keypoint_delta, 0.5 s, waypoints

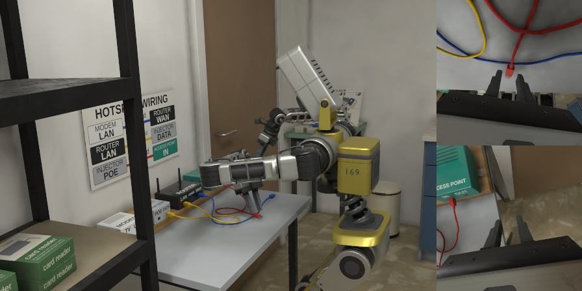R 165 526 1991, -39 89 23, 50 0 87, 31. L 112 640 1612, 25 92 -29, 75 0 66, 31. Base. Camera 1476, -1 23 97, 100 5 0

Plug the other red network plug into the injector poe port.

R500500500 L501518499501500499501500500
